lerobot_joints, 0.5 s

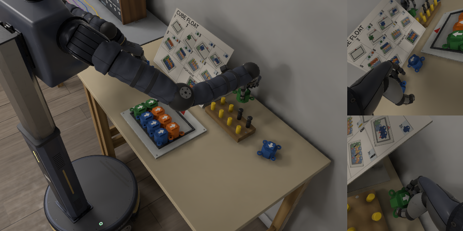R joints 38 52 -29 56 81 -56 -42, 604 -503 104, 0 -1 -100, 92 39 0, 33, tips 15 13 124, 15 79 125, 6 44 67, -10 40 60, -21 40 54. L joints 50 29 -86 116 24 -65 50, 412 -18 90, 0 0 -100, -75 66 0, 41, tips 15 -8 124, 15 -85 126, 6 -43 74, -10 -40 66, -22 -39 59. Torso joints 836. Camera -368 -999 1089, 49 47 -74, 69 -73 0
{"right_j1.pos": 38.0, "right_j2.pos": 52.2, "right_j3.pos": -28.9, "right_j4.pos": 56.4, "right_j5.pos": 80.8, "right_j6.pos": -56.2, "right_j7.pos": -42.1, "right_grip.pos": 34, "right_thumb_x.pos": 15.0, "right_thumb_y.pos": 13.4, "right_thumb_z.pos": 124.1, "right_index_x.pos": 15.3, "right_index_y.pos": 78.8, "right_index_z.pos": 125.4, "right_middle_x.pos": 6.1, "right_middle_y.pos": 43.8, "right_middle_z.pos": 66.9, "right_ring_x.pos": -9.6, "right_ring_y.pos": 40.2, "right_ring_z.pos": 59.6, "right_little_x.pos": -21.3, "right_little_y.pos": 40.1, "right_little_z.pos": 54.2, "left_j1.pos": 49.5, "left_j2.pos": 29.2, "left_j3.pos": -85.7, "left_j4.pos": 115.7, "left_j5.pos": 23.9, "left_j6.pos": -64.9, "left_j7.pos": 49.8, "left_grip.pos": 43, "left_thumb_x.pos": 15.1, "left_thumb_y.pos": -7.9, "left_thumb_z.pos": 124.2, "left_index_x.pos": 14.8, "left_index_y.pos": -85.2, "left_index_z.pos": 125.6, "left_middle_x.pos": 6.1, "left_middle_y.pos": -43.3, "left_middle_z.pos": 73.9, "left_ring_x.pos": -9.9, "left_ring_y.pos": -40.2, "left_ring_z.pos": 65.8, "left_little_x.pos": -21.7, "left_little_y.pos": -39.1, "left_little_z.pos": 59.4, "t1.pos": 836.0}

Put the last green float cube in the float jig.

{"right_j1.pos": 7.1, "right_j2.pos": 75.4, "right_j3.pos": -23.6, "right_j4.pos": 94.0, "right_j5.pos": 88.4, "right_j6.pos": -40.4, "right_j7.pos": -24.6, "right_grip.pos": 19, "right_thumb_x.pos": 15.2, "right_thumb_y.pos": 21.6, "right_thumb_z.pos": 123.3, "right_index_x.pos": 15.9, "right_index_y.pos": 70.6, "right_index_z.pos": 124.6, "right_middle_x.pos": 6.1, "right_middle_y.pos": 44.3, "right_middle_z.pos": 64.2, "right_ring_x.pos": -10.1, "right_ring_y.pos": 41.5, "right_ring_z.pos": 57.3, "right_little_x.pos": -21.4, "right_little_y.pos": 41.5, "right_little_z.pos": 51.2, "left_j1.pos": 49.6, "left_j2.pos": 29.3, "left_j3.pos": -85.6, "left_j4.pos": 115.8, "left_j5.pos": 24.0, "left_j6.pos": -64.9, "left_j7.pos": 49.8, "left_grip.pos": 43, "left_thumb_x.pos": 15.1, "left_thumb_y.pos": -8.9, "left_thumb_z.pos": 124.3, "left_index_x.pos": 14.9, "left_index_y.pos": -85.0, "left_index_z.pos": 125.6, "left_middle_x.pos": 6.1, "left_middle_y.pos": -43.6, "left_middle_z.pos": 73.7, "left_ring_x.pos": -9.9, "left_ring_y.pos": -40.4, "left_ring_z.pos": 65.7, "left_little_x.pos": -21.5, "left_little_y.pos": -39.1, "left_little_z.pos": 59.3, "t1.pos": 835.1}
